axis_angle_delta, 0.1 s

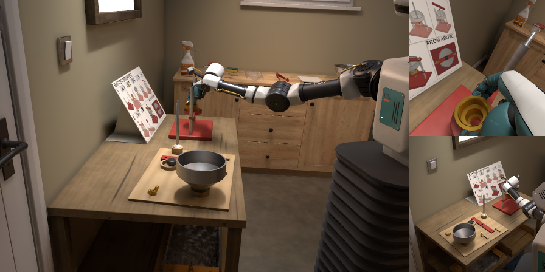R 538 -759 145, 31 -11 -94, -1 -99 11, 53, tips 16 14 124, 23 82 126, 6 82 125, -10 40 63, -21 39 57. Base. Camera 838 821 595, -21 -91 -36, -98 21 5

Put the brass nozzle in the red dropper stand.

position: 0.0 0.0 0.0; gripper: 3.7; thumb: 0.3 4.2 -1.3; index: -0.1 -2.1 -0.3; middle: -0.1 -2.0 -0.5; ring: 0.0 0.0 -0.3; little: 0.1 0.1 -0.2
base: 0.0 0.0 0.0
